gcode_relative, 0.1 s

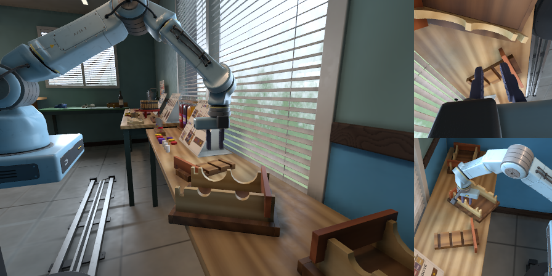R 629 -155 867, 0 0 -100, -99 12 0, 28. Camera 376 -738 1025, 33 92 -21, 94 -34 0

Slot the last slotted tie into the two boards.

G91 G1 X-9.8 Y21.5 Z-3.7 A0.1 B0.2 C3.3 S28.2
